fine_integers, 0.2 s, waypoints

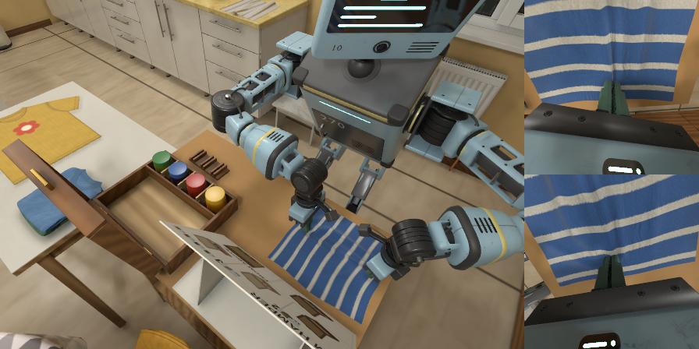R 458 77 14, 1 12 -99, 100 -2 1, 3. L 465 288 14, -3 -13 -99, -96 29 -1, 4. Base. Camera 904 248 757, -53 -40 -75, -62 79 2
45779,7699,1416,-21849,-21460,-1417,261,46492,28792,1447,18109,-24419,1291,372,0,0,0

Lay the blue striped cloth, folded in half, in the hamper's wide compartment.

45905,7708,1205,-21872,-21467,-1444,603,46416,28827,1043,18103,-24396,1237,626,-21,14,0
